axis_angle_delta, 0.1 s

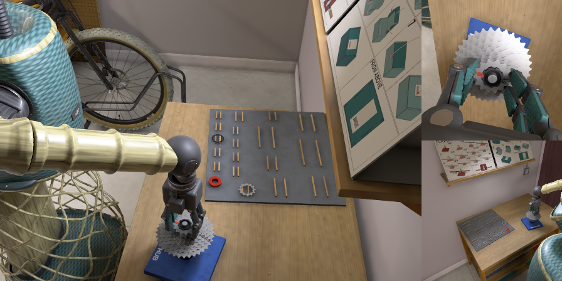R 610 -345 160, 0 -1 -100, 99 -17 0, 56. Camera 766 -997 1044, -10 73 -67, 99 15 1

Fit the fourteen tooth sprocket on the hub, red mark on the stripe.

position: 0.0 0.0 0.0; rotation: 0.94 -0.30 0.14 0.1; gripper: 6.6
